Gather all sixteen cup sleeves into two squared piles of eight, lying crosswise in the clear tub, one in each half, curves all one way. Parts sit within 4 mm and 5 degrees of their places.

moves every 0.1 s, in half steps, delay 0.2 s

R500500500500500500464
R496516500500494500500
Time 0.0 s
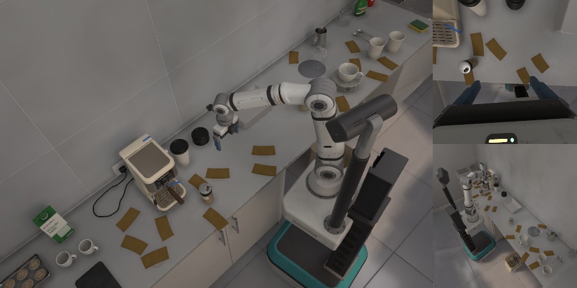C553 R478813488500600500565500576110e564727463

R486540500500486500500
R473572503498474498500
R463600504498464500500
R457616505500458500500
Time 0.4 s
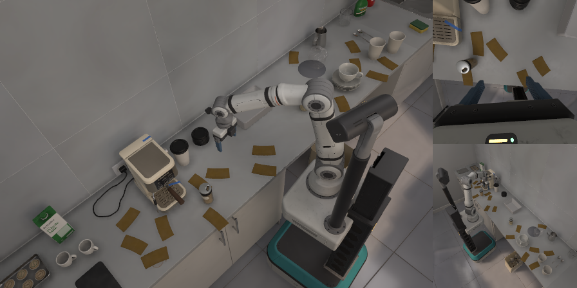C553 R476821488500600500556500583083e558728464

R457622505502456500500
R457620503500456502500
R459618503500458502500
R465598504500464502500
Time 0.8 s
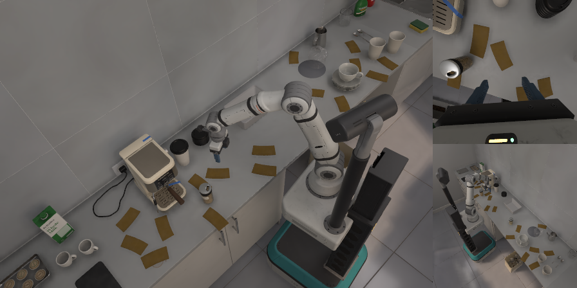C553 R467846489501600500528500596074e540735469

R473572503500474502500
R484544502500484502500
R492524501502490500500
R496512502
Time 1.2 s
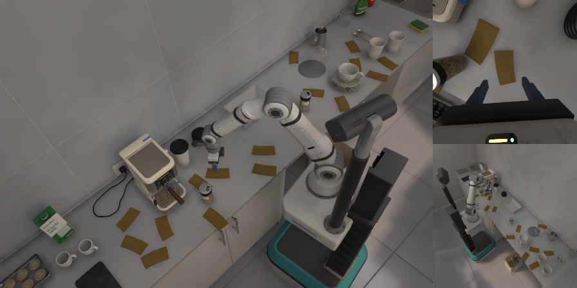C553 R461863490500600500508500600074e528743472

R498504500500498500500
hold
hold
R500502500
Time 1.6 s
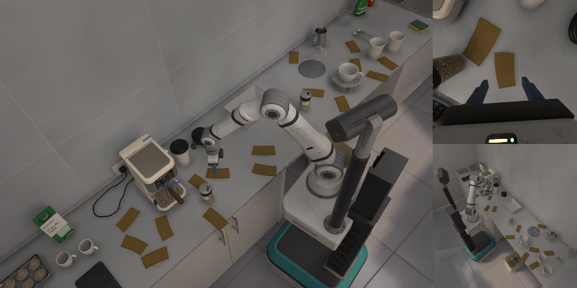C553 R460864490501600500506500600074e527744472

R500520500
R500540500500500502500
R500550500
R502548500
R502548500
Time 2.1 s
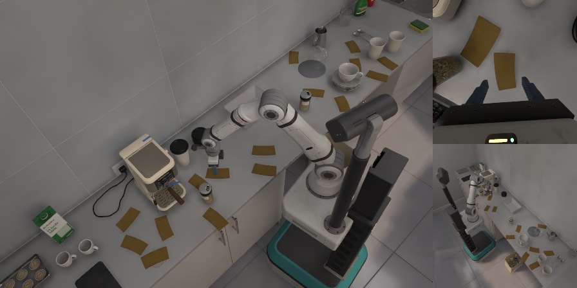C553 R460870490500600500506500600074e523746473

R502546500
R500538500
R500526500500500500460
R500516500500500500460
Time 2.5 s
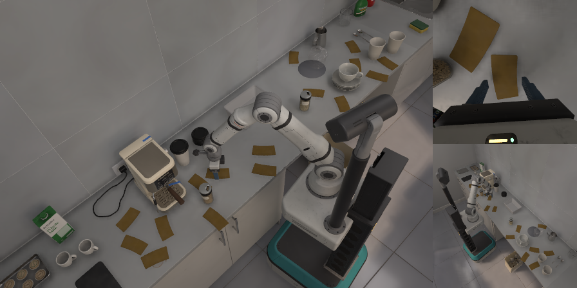C553 R460880490500600500506500600074e518751474

R500510500500500500460
R500504500500500500460
R500504498500500500490
R500504498500500500490
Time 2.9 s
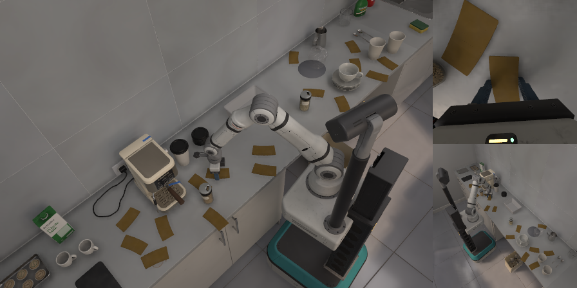C553 R460883490500600500506500600059e517752475

R500504498500500500490
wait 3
R500476500
R502444504
R512416521500504500500
R523410543500510500500
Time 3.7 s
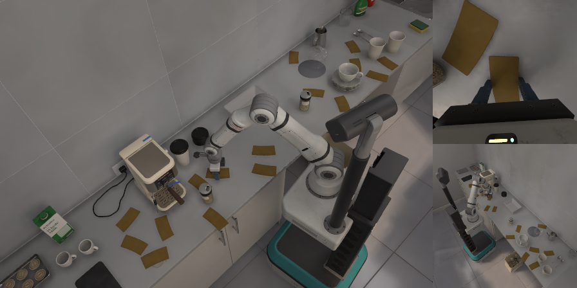C553 R460880490500600500506500600058e520749474

R534424572500518500500
R545444596500524500500
R551464611500528498500
R555478615500532498500
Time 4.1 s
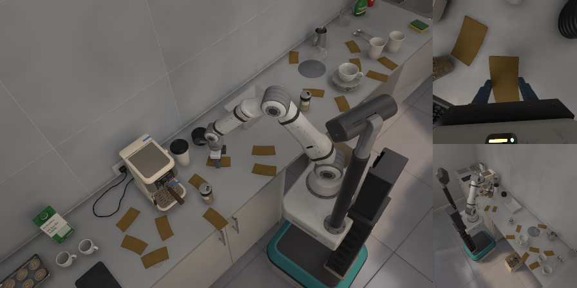C553 R465863501499600500515500599058e532742478

R555486617500536498500
R557488617500538500500
R557490617502538500500
R557490617502538500500
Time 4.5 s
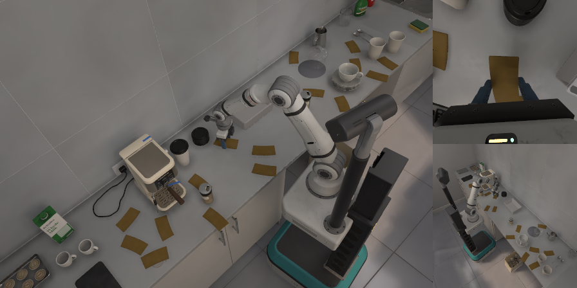C553 R477858526500600499539501592058e538741488

R555490619502536498500
R555490617500534498500
R555492613500530500500
R552490607502524500500
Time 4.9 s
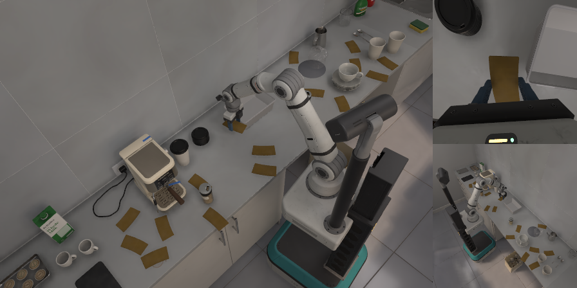C553 R488856551500600500562500579058e543744499

R540492585502518498500
R527494560502512498500
R516498534
R508498519
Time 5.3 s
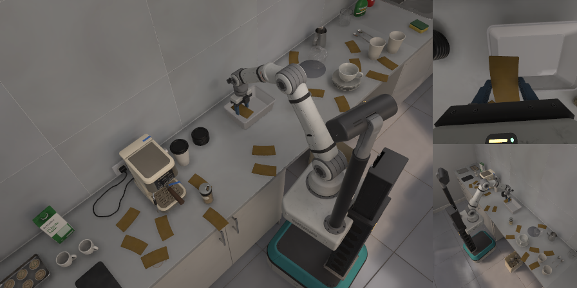C553 R498854571500600500574500567058e546747508

R503498506500500500500
hold
R500500500
hold
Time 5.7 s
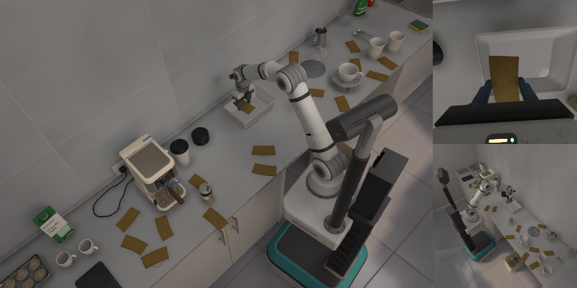C553 R499854575500600500575500566058e546748510

R500502502
R497516510
R492536519500502500500
R489566525
R489586523
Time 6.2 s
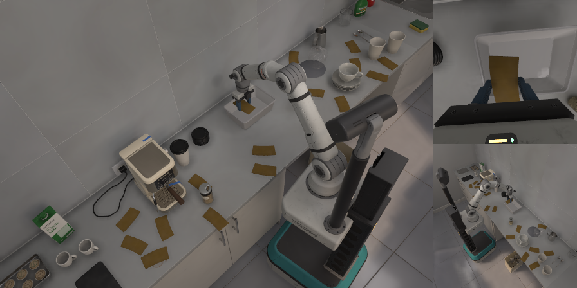C553 R499856576500600500575500566058e544751512

R494590513
R500582504
R500560500
R500540500
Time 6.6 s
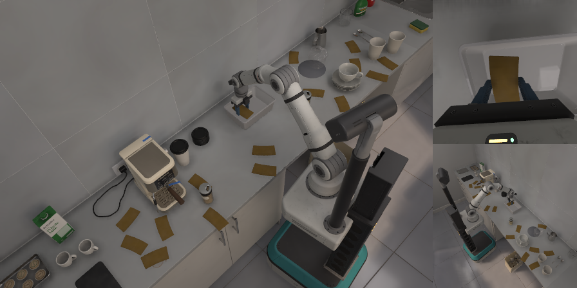C553 R497873580500600500575500566058e539760520

R500522500
R502514498
hold
R500502500
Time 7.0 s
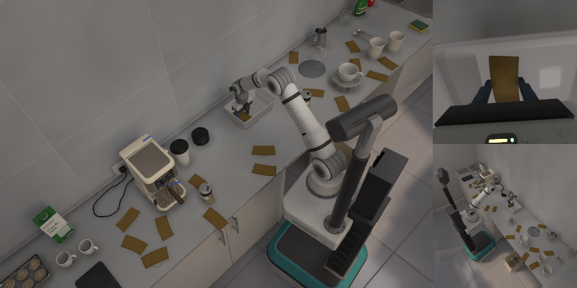C553 R497881580500600500575500566058e538763522

hold
hold
R500496500
hold
hold
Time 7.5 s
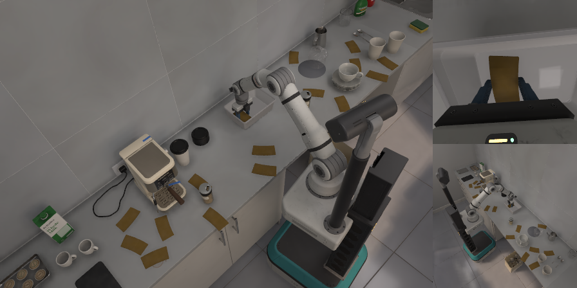C553 R497882580500600500575500566058e538763522

R500500498498500500510
R500500498498500500507
R500498500
hold
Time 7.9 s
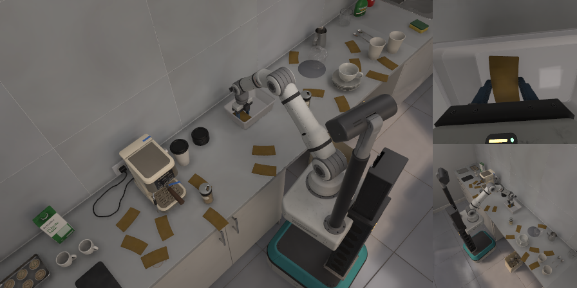C553 R497882580500600500575500566058e538764522

R500496500500500500508
R500476500
R500450498
R503420492
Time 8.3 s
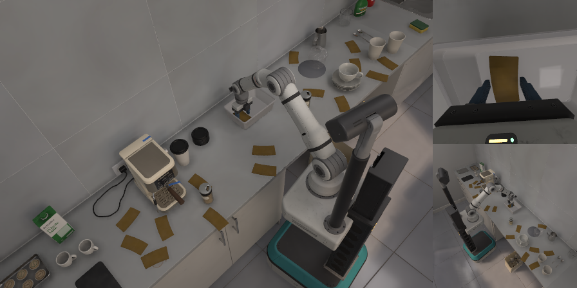C553 R497881580500600499575500566071e538763521

R506406483
R515412461500492500500
R526432435500484500500
R537460408500472500500
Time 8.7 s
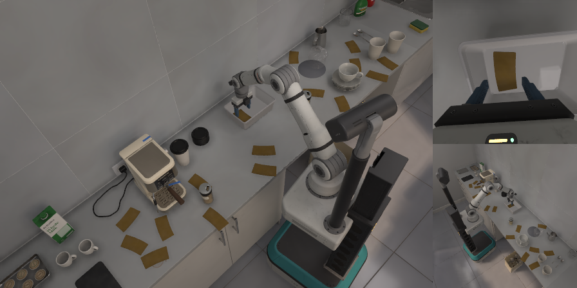C553 R498864578500600500575500566074e543752513

R541480392500462500500
R544498384500454500500
R546508385498450500500
R546516385498450500500
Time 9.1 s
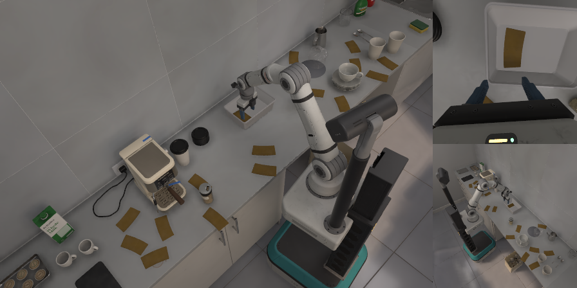C553 R506857558500600500558500581074e551739498

R544520386498452500500
R541524390498456500500
R538528402500464500500
R528532429500474500500
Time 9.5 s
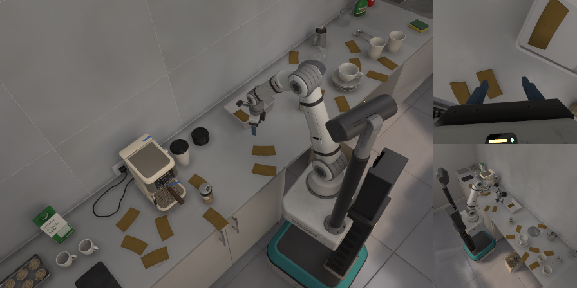C553 R515861534500600500526500597074e557732486

R517534460498484500500
R506526485
R500518496500498500500
hold
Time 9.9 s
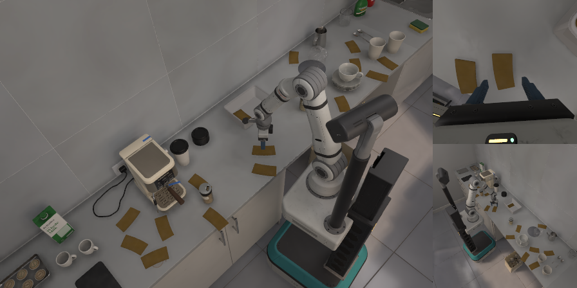C553 R521867521500600500509500600074e557732484

hold
hold
hold
R502524500500498498500
R502546500
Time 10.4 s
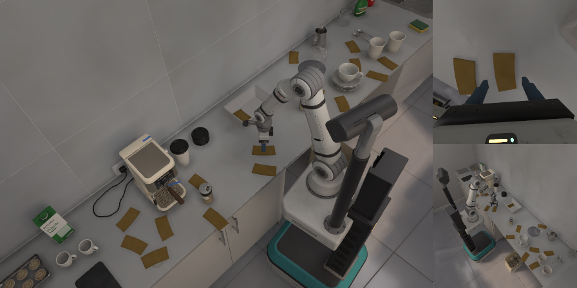C553 R520869521500600500509500600074e556732485

R500556500
R500550500
R500538498
R500526500500498500460
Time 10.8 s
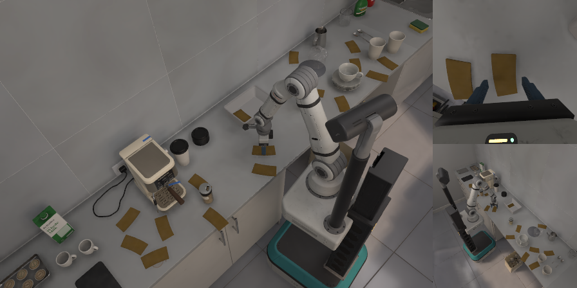C553 R521878521501600500508500600074e549737492

R500516500500498500460
R500508500500500500460
R500504500500500500460
R500504500500500500490
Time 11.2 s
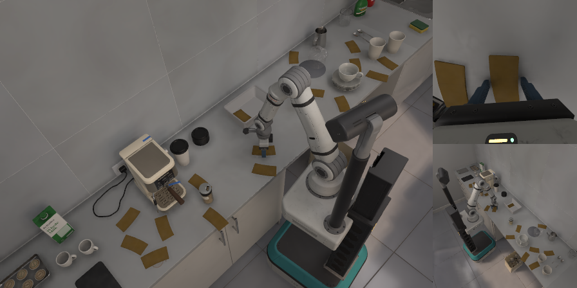C553 R521883521501600500507500600060e547739494

R500504500500500502490
R500504500500500502490
hold
hold
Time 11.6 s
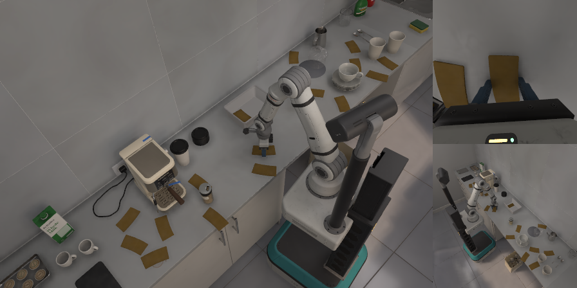C553 R521883521500600500507500600059e547739494

hold
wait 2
R500476500
R501444506
R501414524500504500500
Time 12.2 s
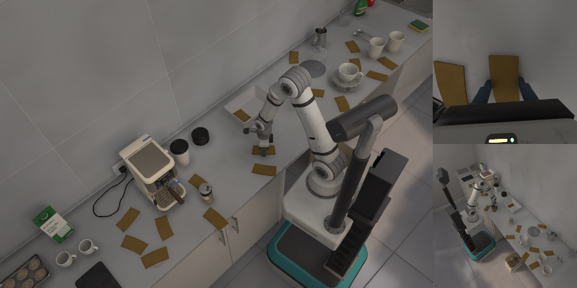C553 R521881521500600500507500600058e548738493

R498402548498510500500
R495410580498520500500
R494428606500528498500
R494446622500534498500
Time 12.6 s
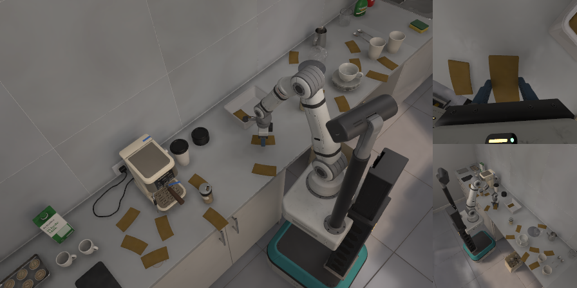C553 R520863530500600499515501599058e559732486

R493458628500538498500
R493466630500540500500
R495468630502540500500
R495472630502540500500
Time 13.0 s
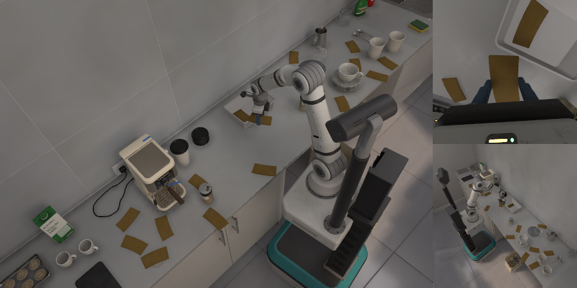C553 R518853557500600499540501591058e558736496

R493478628502540500500
R494498624502536500500
R495522612502530500500
R496556582500526500500
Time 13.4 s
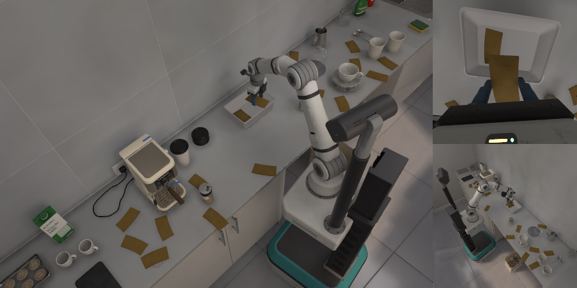C553 R517848584500600499565501576058e555746512

R496586550500520500500
R497608522502512500500
R499616506
R500598498
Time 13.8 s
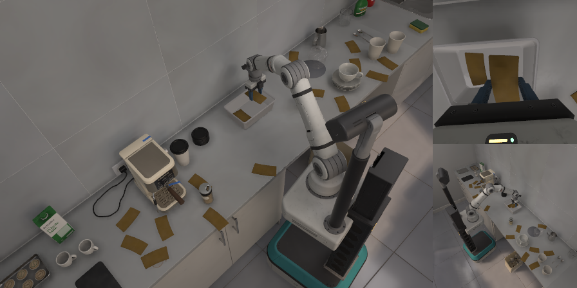C553 R516864596500600499575501566058e551759525

R500570496
R500540498
R500524498
R500510500
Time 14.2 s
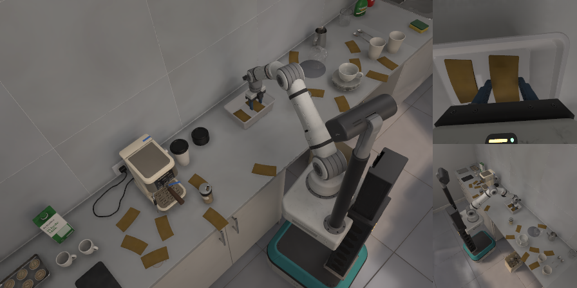C553 R516881596500600499575500566058e548766530

hold
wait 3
R500500496
R502500496500502500500
R502498496
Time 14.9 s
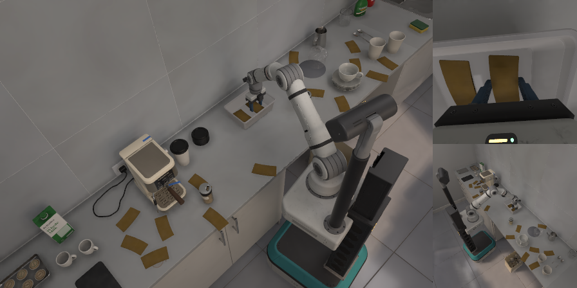C553 R516882596500600500575500566058e548766530

R502498498500500500510
R500498500500500500507
hold
R500500500
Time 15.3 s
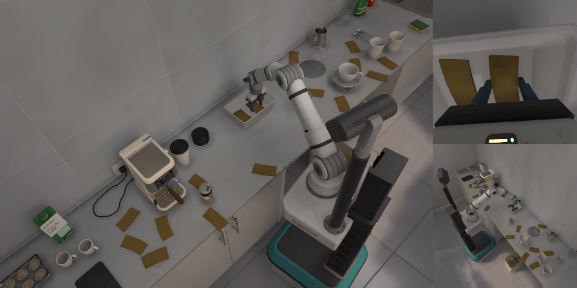C553 R517882596500600500576500565066e548766530

R500496500500500500509
R500476500
R500450500502502500500
R504418498502514500500
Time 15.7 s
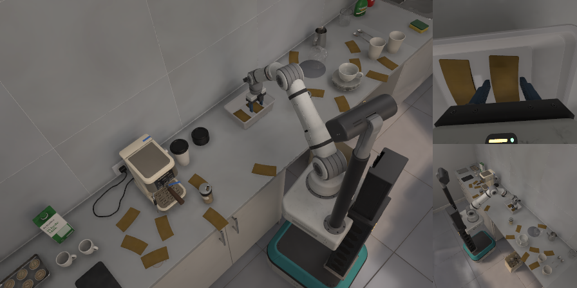C553 R516881596500600499576500565065e549765529

R512400497500530500500
R530408505498548500500
R549430514498562500500
R570458524500572498500
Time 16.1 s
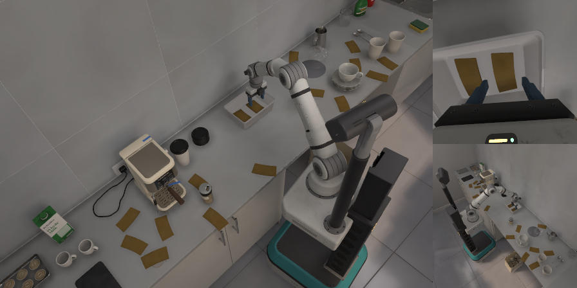C553 R518864596500600500585500553074e553756523

R581480530500576498500
R589496533500576500500
R593504535500576500500
R597510535500576500500
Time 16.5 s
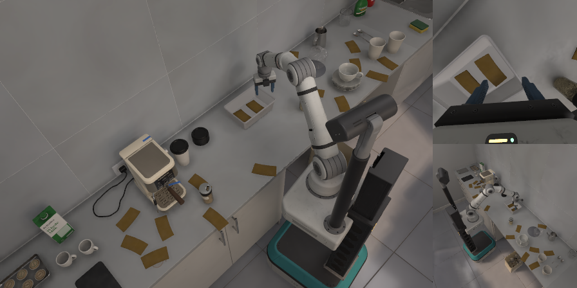C553 R533856601500600500600500503074e561754524

R599514534500574500500
R599518534500574500500
R599520532500576498500
R599522530500576498500
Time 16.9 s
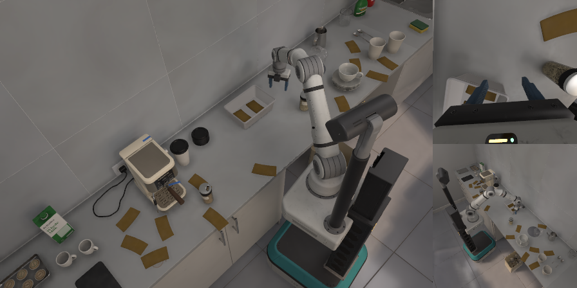C553 R553858609500600500587500450074e571756529

R599522528500576500500
R598522522500576500500
R597522515500574498500
R596522509500574498500
